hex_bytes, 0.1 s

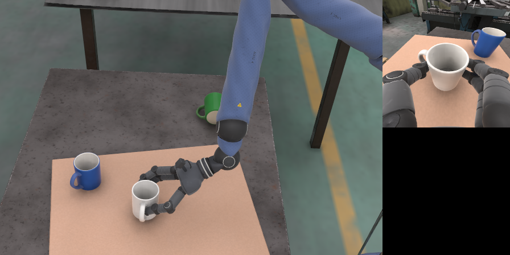R -79 1189 975, -87 43 -26, -27 2 96, 70, tips 0 -46 176, 15 46 178, -15 46 178. Camera 1271, 3 68 73, 100 -4 0

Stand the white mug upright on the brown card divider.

7E680280E7FF7D77FEA3E800800800800800800800800800
